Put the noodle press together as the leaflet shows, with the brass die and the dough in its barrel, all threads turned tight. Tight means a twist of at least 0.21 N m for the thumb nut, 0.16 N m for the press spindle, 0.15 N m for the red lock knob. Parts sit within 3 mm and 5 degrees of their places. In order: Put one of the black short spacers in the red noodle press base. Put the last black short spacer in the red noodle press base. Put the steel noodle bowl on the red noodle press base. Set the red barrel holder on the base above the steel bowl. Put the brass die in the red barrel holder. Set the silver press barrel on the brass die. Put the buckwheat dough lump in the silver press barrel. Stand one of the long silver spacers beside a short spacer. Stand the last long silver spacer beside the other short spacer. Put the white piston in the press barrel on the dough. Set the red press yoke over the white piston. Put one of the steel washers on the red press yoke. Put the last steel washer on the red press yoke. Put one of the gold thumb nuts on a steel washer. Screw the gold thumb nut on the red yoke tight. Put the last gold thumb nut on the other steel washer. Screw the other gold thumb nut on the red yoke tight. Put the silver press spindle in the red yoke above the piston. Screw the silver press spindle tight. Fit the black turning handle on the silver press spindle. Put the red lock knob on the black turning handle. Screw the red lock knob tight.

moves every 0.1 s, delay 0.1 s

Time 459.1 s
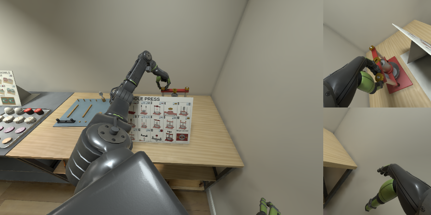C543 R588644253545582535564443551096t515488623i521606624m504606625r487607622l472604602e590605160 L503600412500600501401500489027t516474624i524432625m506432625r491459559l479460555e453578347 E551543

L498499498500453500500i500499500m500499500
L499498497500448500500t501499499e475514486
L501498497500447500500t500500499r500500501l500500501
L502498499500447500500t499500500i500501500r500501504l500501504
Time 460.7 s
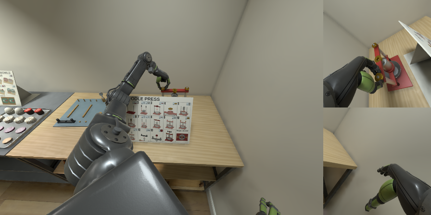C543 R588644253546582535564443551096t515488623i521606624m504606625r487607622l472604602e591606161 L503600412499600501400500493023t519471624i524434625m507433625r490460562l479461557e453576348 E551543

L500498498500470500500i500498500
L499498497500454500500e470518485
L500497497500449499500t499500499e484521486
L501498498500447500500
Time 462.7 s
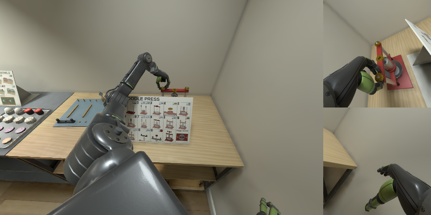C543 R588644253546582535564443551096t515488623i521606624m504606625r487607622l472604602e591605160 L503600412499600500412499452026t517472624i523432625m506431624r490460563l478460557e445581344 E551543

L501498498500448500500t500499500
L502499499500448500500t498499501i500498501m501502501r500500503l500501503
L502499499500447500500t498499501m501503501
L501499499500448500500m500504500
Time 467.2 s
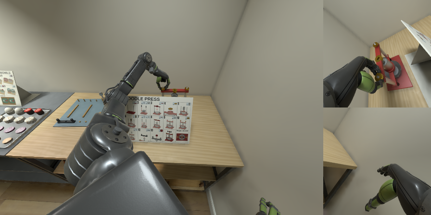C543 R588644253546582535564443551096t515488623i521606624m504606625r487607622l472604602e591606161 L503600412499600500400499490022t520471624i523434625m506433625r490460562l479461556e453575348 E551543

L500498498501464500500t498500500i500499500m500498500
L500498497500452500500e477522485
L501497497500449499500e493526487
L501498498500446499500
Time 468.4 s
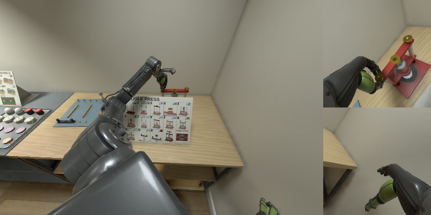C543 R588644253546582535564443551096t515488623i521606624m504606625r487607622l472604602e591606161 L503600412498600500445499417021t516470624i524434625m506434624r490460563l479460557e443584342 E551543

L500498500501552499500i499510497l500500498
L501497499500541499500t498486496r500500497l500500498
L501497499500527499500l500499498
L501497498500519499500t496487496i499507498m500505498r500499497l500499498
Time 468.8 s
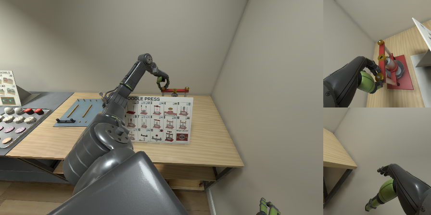C543 R588644253545582535564443551096t515488623i521606624m504606625r487607622l472604602e591605160 L503600412499600500405500469020t518471624i524436625m506435624r490460560l479460554e449579346 E551543

L500497498501515500500t495485495i499507498m500505498l500499498
L500498498501509500500r500499498l500499498
hold
Lr499499499l500499499
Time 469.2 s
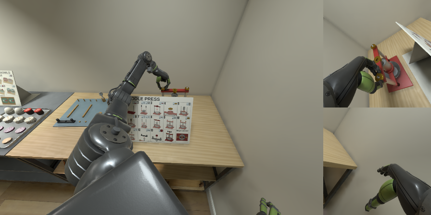C543 R588644253545582535564443551096t515488623i521606624m504606625r487607622l472604602e591605160 L503600412500600501401500487020t517470624i524436625m506435625r490459557l478459552e452578347 E551543

hold
L501498499500497500500t497488497i499505499r500499499
L500498499500481500500t499496499i499502500m500502500
L500498499500462500500t500501500i500499500m500499500r501501500
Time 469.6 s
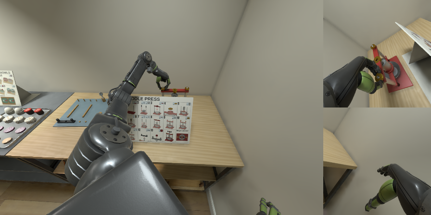C543 R588644253545582535564443551096t515488623i521606624m504606625r487607622l472604602e591605160 L503600412500600501402500482021t516471624i524436625m506435625r490458556l478458551e450579346 E551543

L499499499500452500500t501502500i500497500m500497500r500501501
L499499499500450500500t501502500i500497500m500497500e485510490
L501499498500450500500i500498500
L502499498500450500500t498497500i499503500m501504500r500501509l501503508
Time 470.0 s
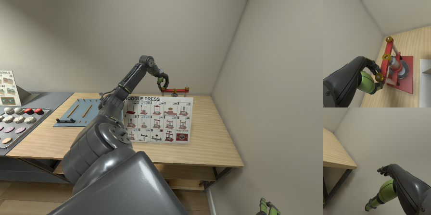C543 R588644253546582535564443551096t515488623i521606624m504606625r487607622l472604602e591605161 L503600412499600500437500423026t517474624i524433625m506432625r490459557l478458551e443584342 E551543

L501498499500450500500t499495499i499501500m501501500
L501498499500455500500t500490498i499504499m500503499r500500504l501501504
L501498498500490500500t502484496i499506499m499505498r500500497l500499498
L500498499500530501500t503483495i499507498m500506498r500500497
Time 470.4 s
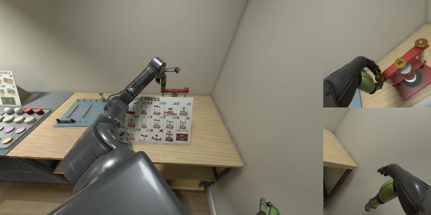C543 R588644253545582535564443551096t515488623i521606624m504606625r487607622l472604602e591606161 L503601412500600500497500400022t513472624i523434625m506434625r490460564l479460558e448586343 E551543

L498498499500550500500t503483495i499507498m500507498r500500497l500500498
L499498499500554499500i499508498r500500497l500499498
L500498499500553499500t500484495i499509498l501499498
L501498499501553499500t499486496m500505498r500500498l500500498
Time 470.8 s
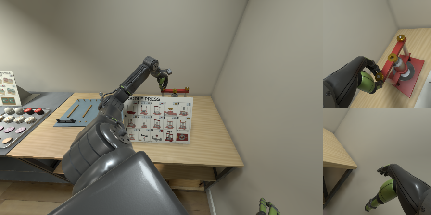C543 R588644253546582535564443551096t515488623i521606624m504606625r487607622l472604602e591606161 L503601412499600500432499427020t517470624i523434625m506435624r490460560l479459554e443582343 E551543

L501498499501552499500t499494498i500504499m500502499r500499500l500501500
L501498499500550500500t499500500i500499500m500499500r500500501l500501501
L501498498500531500500t499502500i500497500m500497500
L501498498501493500500t499503500i500497500m500496500
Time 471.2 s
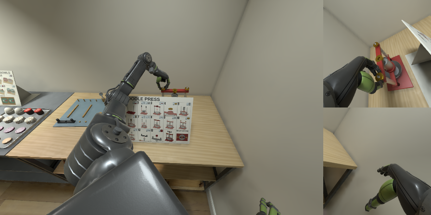C543 R588644253546582535564443551096t515488623i521606624m504606625r487607622l472604602e591605160 L503601412500600500400500491023t518472624i524433625m506435624r491460560l479460554e454576348 E551543

L499499498501463501500i500498500e471517486
L498498497500451500500e475523484
L499498498500448500500t500499500e486520487
L501499499500446500500t499501500r500500502l500500502
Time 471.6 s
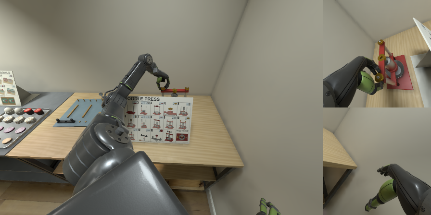C543 R588644253545582535564443551096t515488623i521606624m504606625r487607622l472604602e591605160 L503600412499600500419499441028t517474624i523431625m506432624r491460560l479460554e444584343 E551543

L502499499500445500500t498496500i500505500m501503501r499500506l500501505
L501499498500445501500
L501498499500452501500i500504500m500504501
L500498499501491500500t501497499i500501499m500501499
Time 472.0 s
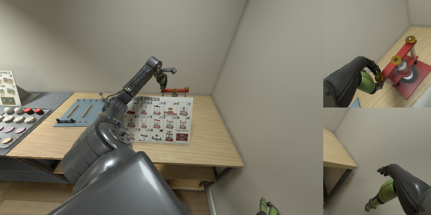C543 R588644253545582535564443551096t515488623i521606624m504606625r487607622l472604602e591605161 L503600412499600500487500401024t514473624i524434626m507433625r490460565l478461559e450587343 E551543

L499499498500532500500t502490497i499503499m500503498r500500498l501499498
L497499498500551500500t502484495i499506498m500506497r500500497
L498498499500555500500t499485496i499507498l501499497e490492500
L499498500500555500500t496486496i499509498m500507498r500500497
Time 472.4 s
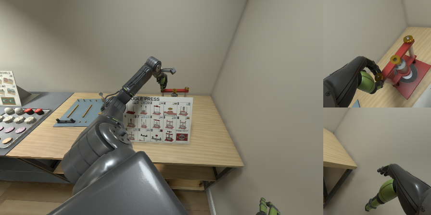C543 R588644253546582535564443551096t515488623i521606624m504606625r487607622l472604602e591606161 L503601412499600500437499422021t521470624i523433625m506434625r490460563l479460557e443584342 E551543

L500498500501552499500t493487496i499510497r500500497l500500498
L501497498501541498500l500500498
L502497497500527499500t492487496m500504498r500499497l500500498
L501497498500519500500
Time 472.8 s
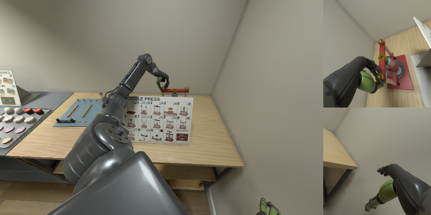C543 R588644253545582535564443551096t515488623i521606624m504606625r487607622l472604602e591605160 L503600412500600500405500468019t520470624i523436624m506436625r490460561l479460555e449580345 E551543

L500498500501515500500t492486496i499506499m500505498r500499497l500499498
L499498500501509500500
Lt491486495r500499498l500499498
hold
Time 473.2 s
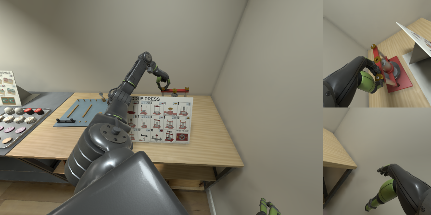C543 R588644253545582535564443551096t515488623i521606624m504606625r487607622l472604602e591605161 L503600412500600501401500486018t521469624i523436625m505436624r490459557l478459552e452578347 E551543

Lt489487495i500506498m501505498r500499499l500499499
L500499499
hold
hold
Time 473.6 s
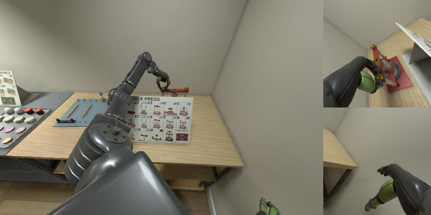C543 R588644253545582535564443551096t515488623i521606624m504606625r487607622l472604602e591605161 L503600412500600501401500486018t520470624i524437625m506436624r490458556l478458551e452578347 E551543

hold
L500498500500492500500t494488497i499504499r500499499
L499498501500483500500t495495498i500502499m500502499
L499498501500474500500t500501500i500499500m500499500r500501500
L498499501500466501500t500502500i500497500m500498500r500501501
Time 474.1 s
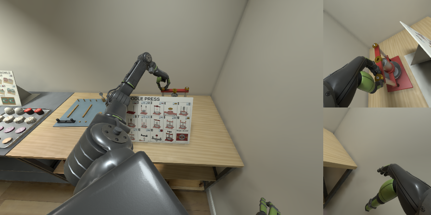C543 R588644253545582535564443551096t515488623i521606624m504606625r487607622l472604602e591605161 L503600412500600500405500470020t519471624i524437624m506435624r490457556l478458551e447580345 E551543

L498499500500457501500t501504500i500495500m500496500
L499499499500450500500
L501499498501447500500
L502498498501448500500t499501500r500500502l500501501
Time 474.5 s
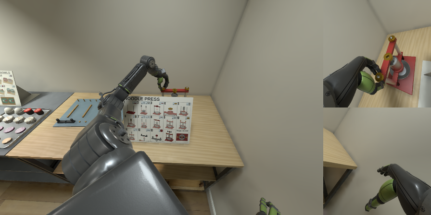C543 R588644253545582535564443551096t515488623i521606624m504606625r487607622l472604602e591605160 L503601412499600500445499417028t520475624i524432624m506431625r490458557l478458551e442583342 E551543

L502497499500466500500t497502500i500499500l501502503
L501498499500487500500t496502501i500498501m500499501r500501506l501502506
Lr500501504l500501504
Lt498501500l500500502
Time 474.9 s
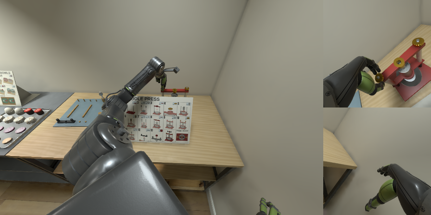C543 R588644253545582535564443551096t515488623i521606624m504606625r487607622l472604602e590605161 L503600412500600500483500402032t517477625i524430625m506430625r490459561l478460556e445584343 E551543

L499498498r500500502l500500502
hold
Lr500500502
L501499498r500500502l501500501
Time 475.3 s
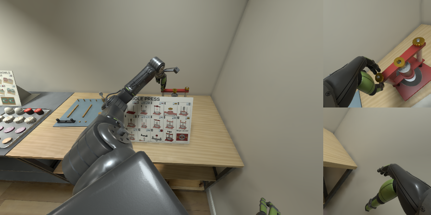C543 R588644253545582535564443551096t515488623i521606624m504606625r487607622l472604602e591605161 L503600412499600500482500402033t516477624i524430625m506430626r490459564l478460558e445584343 E551543

Lt499495500i500505500m500505500r500501502l501501502
L500499498
Li500505500m500506500
L500498498t500496500i500505500m500501500
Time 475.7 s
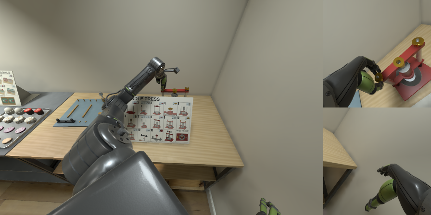C543 R588644253545582535564443551096t515488623i521606624m504606625r487607622l472604602e591605160 L503601412499600500482500402024t515473624i524434626m506433626r490460566l479461560e445584343 E551543

Lt500496500i500503500
Lt500496499i499503499m500504498
Lt502486496i498508497m500510496r500499498l500500498
Lt502479493i498511496m499514495r500500497l501500497
L500498498500505500500r500500497
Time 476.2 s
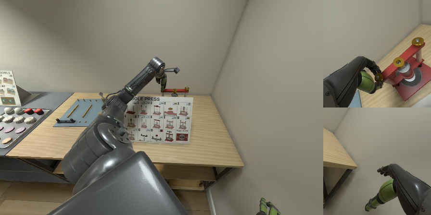C543 R588644253545582535564443551096t515488623i521606624m504606625r487607622l472604602e591605160 L503601412499600500482500402020t515471624i524436625m506434625r490460564l479461558e445584343 E551543

L499498498500516500500r500500497l501500497
L499498498500524500500m500512495r500500497
L499498498500527500500t501479493i498511497r500500497l500500497
L499498498500528500500t499477491i498513496m500513495r500500497
